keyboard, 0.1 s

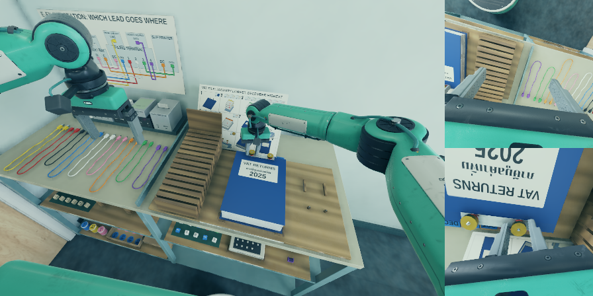R 130 582 564, -1 100 0, -100 -1 -7, 32. L -259 299 343, 0 100 0, -99 0 16, 110. Base. Camera 678, 0 70 71, 100 0 0

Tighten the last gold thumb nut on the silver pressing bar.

R> a1
